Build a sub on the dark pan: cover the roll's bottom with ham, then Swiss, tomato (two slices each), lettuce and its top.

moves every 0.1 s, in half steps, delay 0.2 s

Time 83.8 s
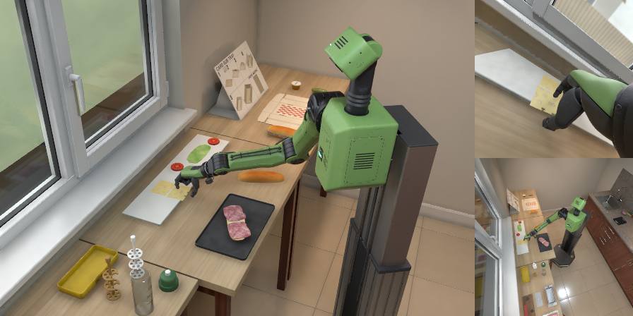C533 R458813665475597508412474541036t515512625i515581625m506544574r490540566e563757655

hold
hold
hold
R498500501
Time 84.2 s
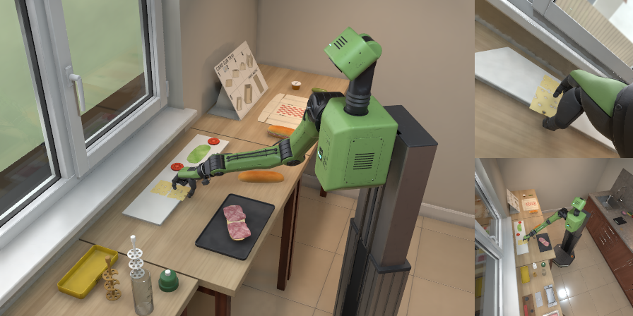C533 R454815666475597508412474540035t515512625i515581625m506544574r490540566e560757653

R498498501t500505500i500495501
R500498500501500497500
R502498499i500495500
R501498497502502495500t500504500i500494500
R501498497504502492500t500504500i500494500
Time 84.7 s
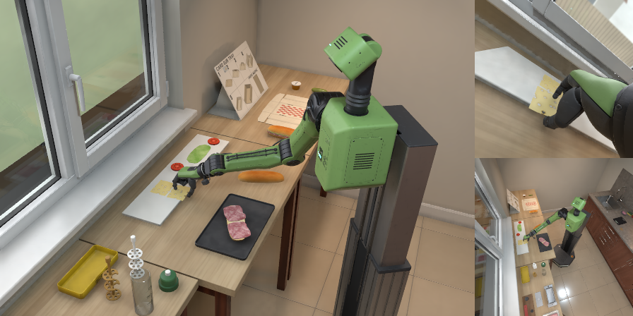C533 R454815666476597509412474540030t515515625i515577626m506544574r490540566e560757653

R499496498504502492500t500504500i500494500
R499496498504502492500t500505500i500493500
R499496498505502490500t500505500i500494500
R499498498505502490500t500505500i500494500
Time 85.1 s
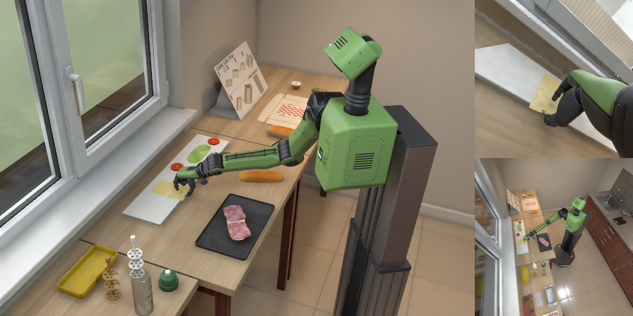C533 R455814666481598511412478541022t516520625i515570626m506544574r490540566e559757652

R499498496504502488500t499505500i500493500
R499498496506502483500t499506500i500493500
R497498497508502476500t500506500i501493500
R496500500507502474500t500506500i501493500
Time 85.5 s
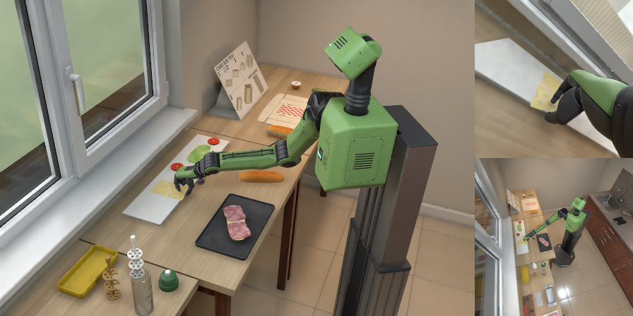C533 R455814666489598515411484542012t515526625i515562626m506544574r490540566e556757651

R496502500506500476500t500506500i501493500
R497502499504500477500t500506500i501493499
R499502498503500480500t500506500i501492498
R499500498501500485500t500506499
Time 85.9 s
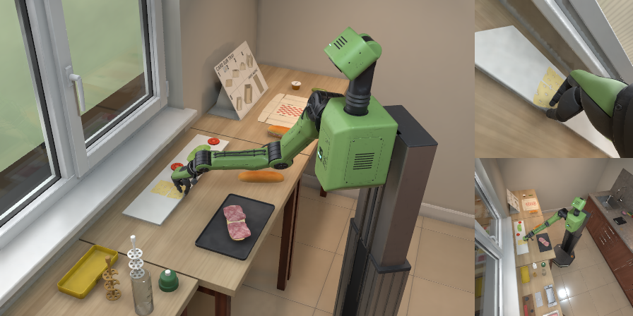C533 R455814666506598520409497542001t515533625i516555626m506544574r490540566e549757647

R502500499500500496500t500507499
R504498500499500509500t500508499i500499500
R506498504497500520500t501507498i501495498m500500499
R508498504495500526500t501508498i501493498m500500497r500500498
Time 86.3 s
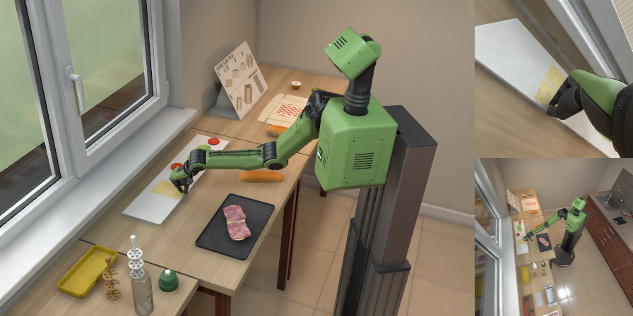C533 R455814666515597520409505542000t515535625i517552626m506544574r490540566e544756645

R506498500493498528500i501492497r500500497
R506496498494498524500i501493498m500500497
R502492499496498517500m500500497r500500497
R498486501497498514500r500501498
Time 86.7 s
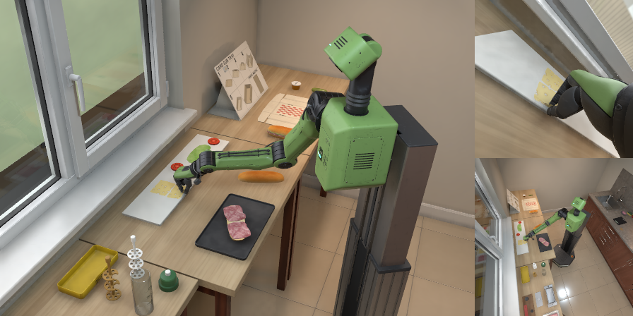C533 R456813666498598518410491542000t515536625i516552626m506544572r490540564e552757649

R496478501496498517500
R494466502496498518500m500500499r500501499
R491452505498498518500
R491444505498498518500
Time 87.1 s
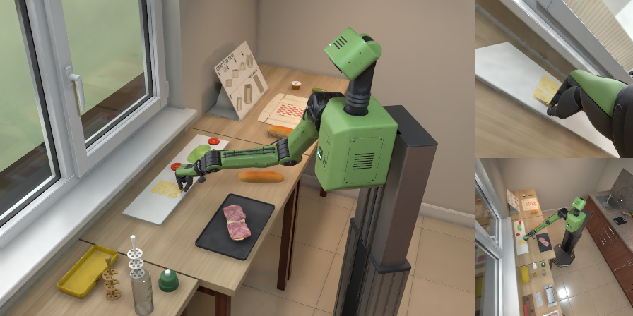C533 R455810666484598514411480541000t515537625i516553626m506544569r490541561e557757652

R493440503498498518500
R496446501499498513500
R498454501500498511500
R500468500
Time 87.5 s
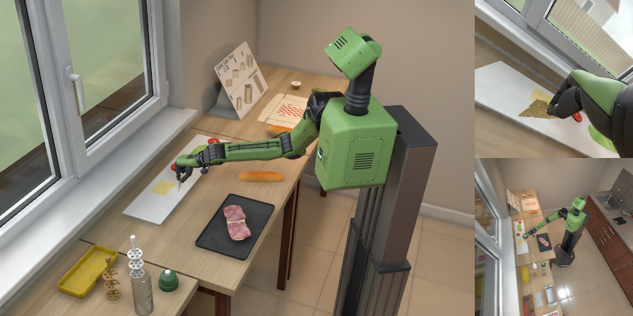C533 R453798667472595513414469540000t515537625i516553626m506544568r490541561e561753659

R500484500
R500496500
hold
hold
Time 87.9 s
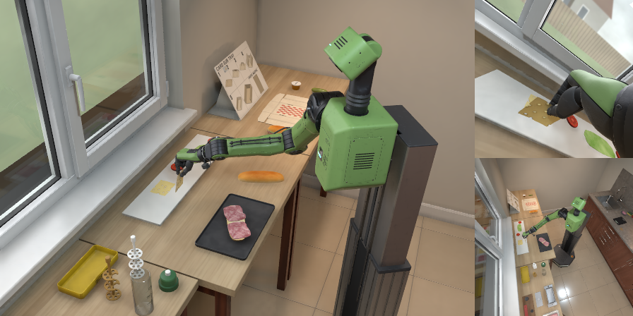C533 R453793667469594513415466540000t515537625i516553626m506544568r490541560e562751662

hold
hold
hold
hold
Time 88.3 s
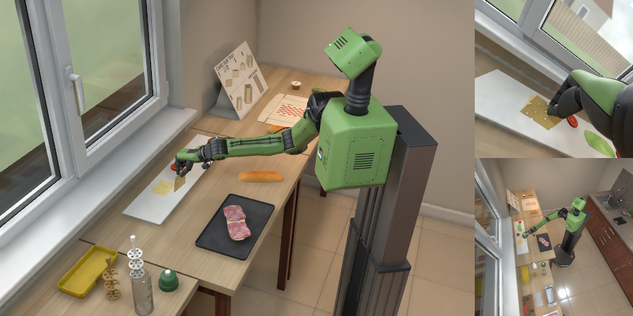C533 R453793667469594513415466540000t515537625i516553626m506544568r490541560e562751662

R514498480500496500500
R527496458497492499500
R542496435497488497500
R547496420499484496500
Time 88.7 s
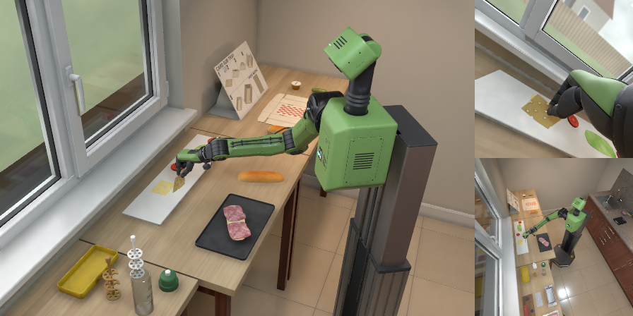C533 R454793664469594512414466538000t515537625i516553626m506544568r490541560e563751662

R552498410499478496500
R555500407499476498500
R557502406499474498500
R559502405500472500500
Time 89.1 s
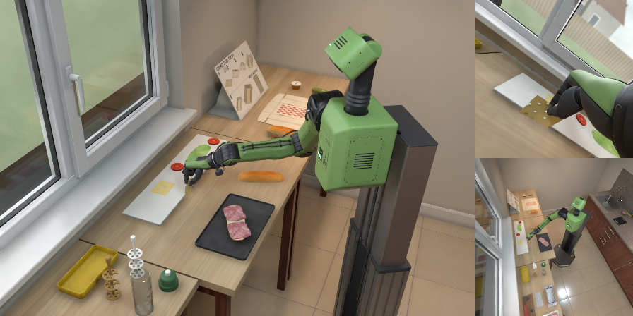C533 R464791648469595508409468527000t515537625i516553626m506544568r490541560e571753661

R562502408501472502500
R566502409501472502500
R570502412501472502500
R574504417501474504500
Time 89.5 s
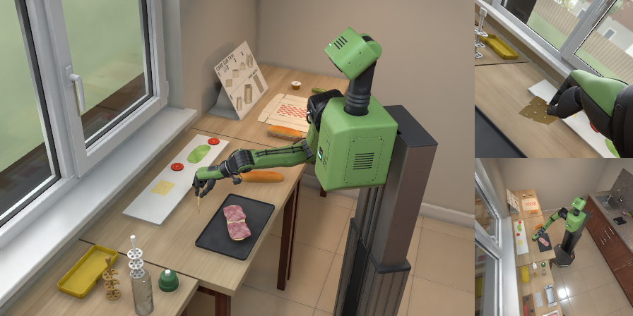C533 R476791629468595502406468509000t515537625i516553626m506544568r490541560e581757656

R579506426501476504500
R581510436501480502500
R570524459498486501500
R556538483496492500500
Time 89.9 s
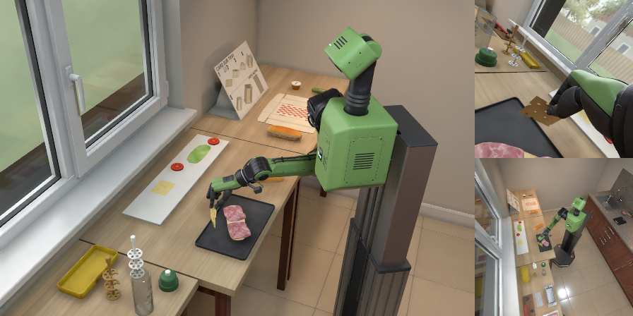C533 R488792615466594498406466493000t515537625i516553626m506544568r490541560e595761647

R549546501492494501500
R547548506490496502500
R548548508490496502500
R545544507492498501500
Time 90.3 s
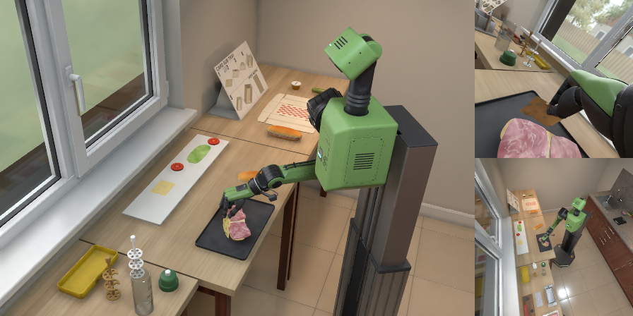C533 R501799609465593492407464487000t515537625i516553626m506544568r490541560e607759643

R545536507492498501500
R543526505492498501500
R527514505
hold
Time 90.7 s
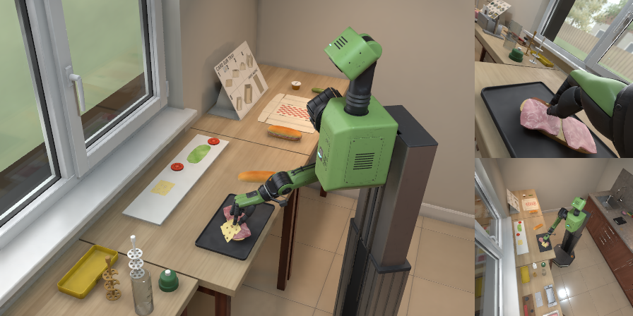C533 R509807610465593486408463487000t515537625i516553626m506544568r490541560e615754645

R501500502500500500500
R500500500
hold
R502498499i501493498
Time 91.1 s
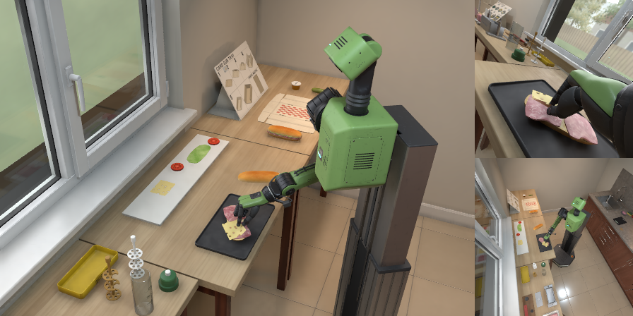C533 R513809610465592484408463487000t515537625i516553626m506544568r490541560e618752646

R502494499t500503498i500499499m500500502r500499502
R506492500498498501500t500497499i499507500m500500505r500499504
R514492503496498500500t499494499i498514501m500500506r500499505
R523492504493498498500t500494499i498516500
R527488505491496499500t500496500i499512500
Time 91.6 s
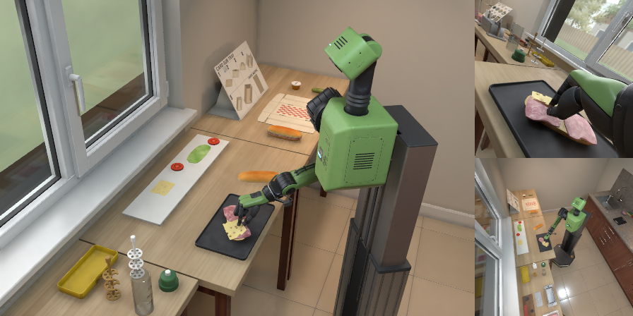C533 R513808610465592483408462487000t515535625i516552626m506544570r490541562e618751647

R526480505487496499500i500504498
R519468506482494498500i500499499
R512468504482494498500
R505480502
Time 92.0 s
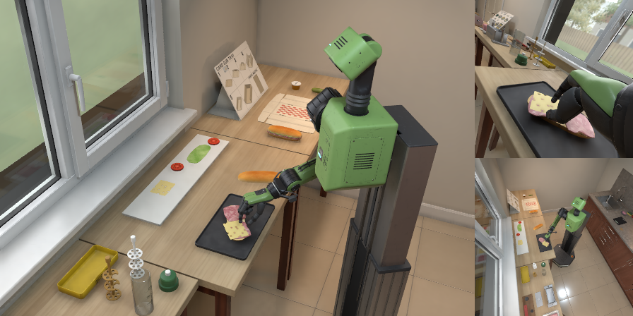C533 R518805611466591476408462487010t515530624i515566626m506544575r490540566e620745654

R502494499496498500500
hold
R499500498
hold
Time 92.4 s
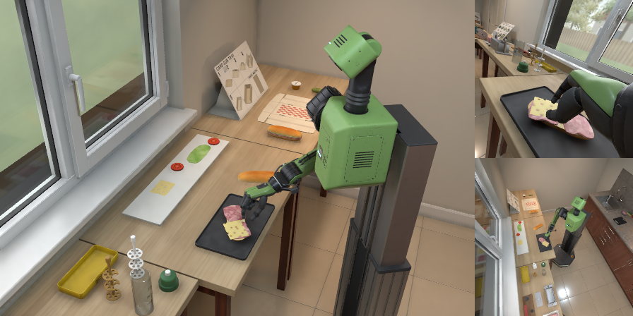C533 R520801611468589467408462488009t515530624i515564626m506544575r490540566e618740661

hold
R478486508502500499500t500494500i500506500
R452474520504500499500t500485500i500514500
R426474536505504496500t500484500i500516500
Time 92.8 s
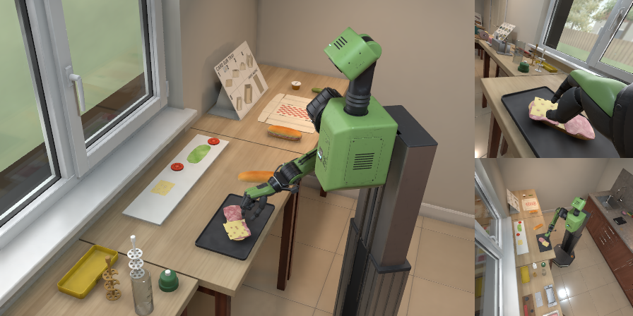C533 R520801611468589467408463487009t515530624i515564626m506544575r490540566e617740662

R413484552509510495500
R408490562511518496500
R409494564510524498500t500498500i500502500
R409496564511526500500
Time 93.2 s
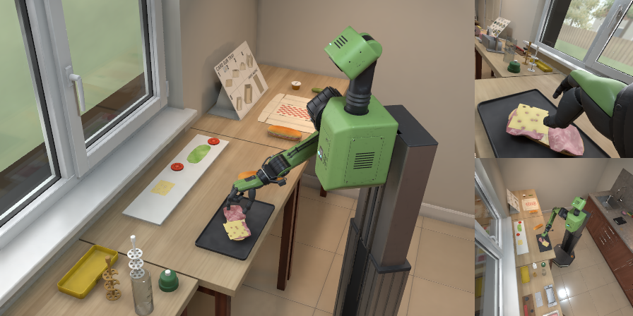C533 R507796618470591471407465489032t515514625i515579626m506544575r490540566e604738671

R408500567513528501500
R408502567513530501500
R408504567513530501500
R405504566513530501500
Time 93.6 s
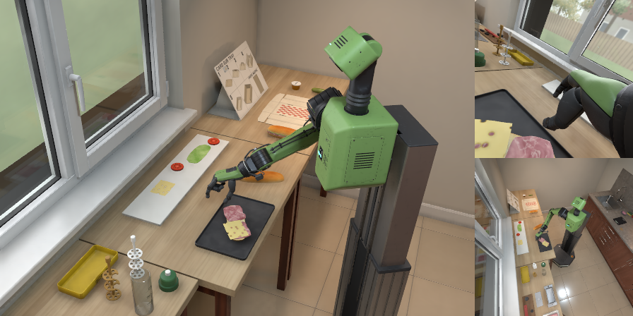C533 R491795631467593482406467501035t515512625i515581626m506544575r490540566e591740673

R404504564515528499500
R402504562514528497500
R399504566513526495500
R401504565511524494500
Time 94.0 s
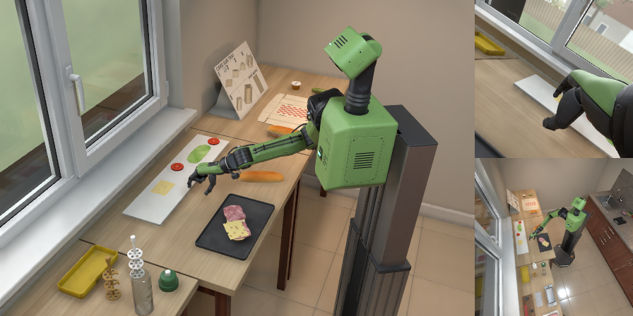C533 R470796648464593500408465519035t515512625i515581626m506544575r490540566e579749666

R401506567510520492500
R401508567508518493500
R406512567505514492500
R416518561504512492500
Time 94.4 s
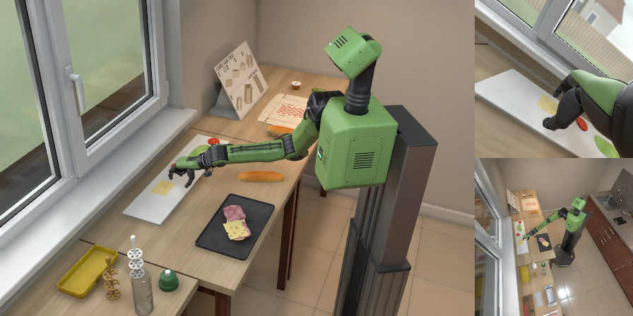C533 R450798661470594513411467532035t515512625i515581626m506544575r490540566e560755656

R432526551502508493500
R453532535502504493500
R477534517499502492500
R492522507
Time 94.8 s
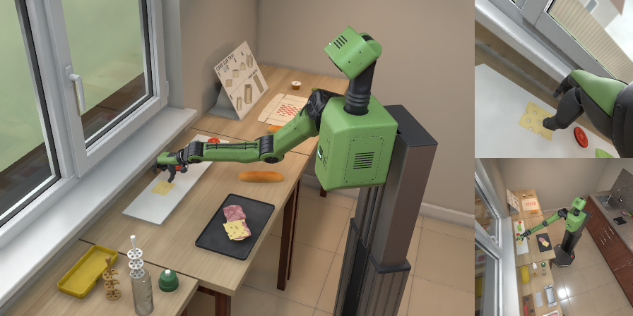C533 R434801673476595517413471539035t515512625i515581626m506544575r490540566e538751648

R499508503
hold
hold
hold
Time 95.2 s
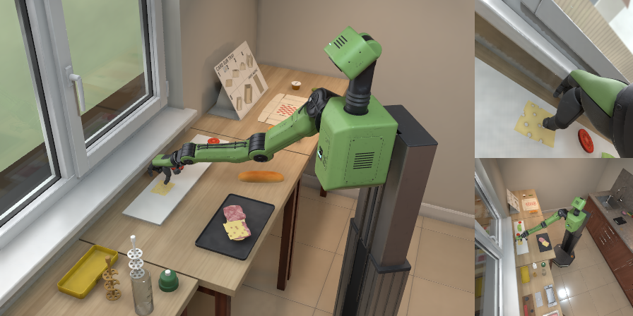C533 R430806677480596518412474541035t515512625i515581626m506544575r490540566e531747645

R499518498
R501534497498498501500
R501530497
R502516499499500503500
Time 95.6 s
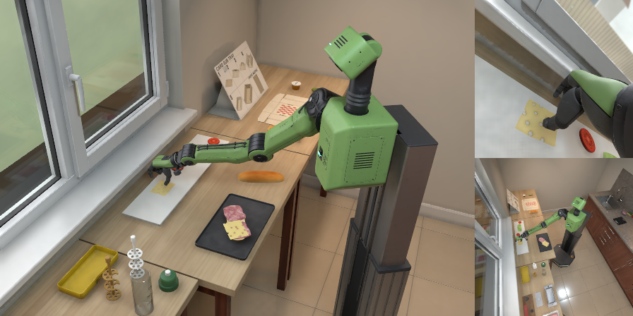C533 R430809677480596517412475540035t515512625i515581626m506544575r490540566e530747644

R513506495
R528506489
R536504489500500500500
R540504487498500501500t501496500
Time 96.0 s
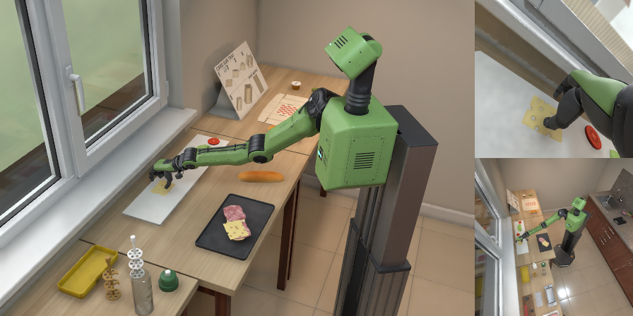C533 R430812676479596516412474540033t514514624i515581626m506544575r490540566e530748643

R539504485t501495500
R539504485t501494500
R537502486498500501500
R537504486498500501500t500494500
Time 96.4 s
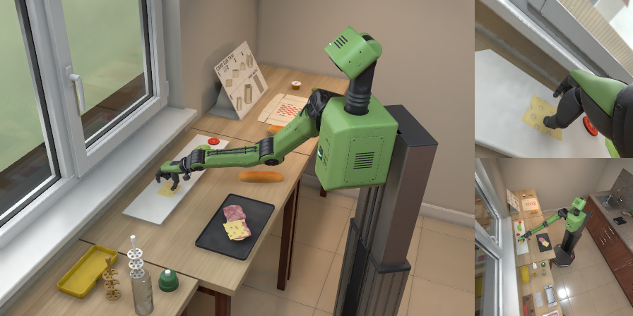C533 R438812673478596515412474540032t515516624i515581626m506544575r490540566e540753646

R539504485496500501500t500494500
R537502486
R526498490t499493501
R514494493
